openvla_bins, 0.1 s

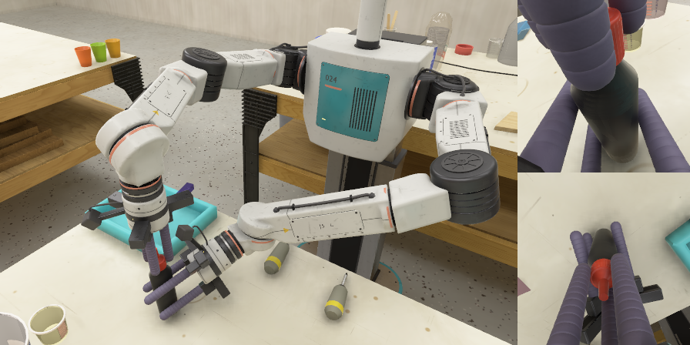R -185 160 707, 0 84 55, -88 -26 39, 27. L -197 243 738, -80 55 -24, -53 -47 71, 56. Camera 658, 0 -84 -55

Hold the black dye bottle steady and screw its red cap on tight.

128 128 128 128 128 128 38 128 128 128 128 128 128 108
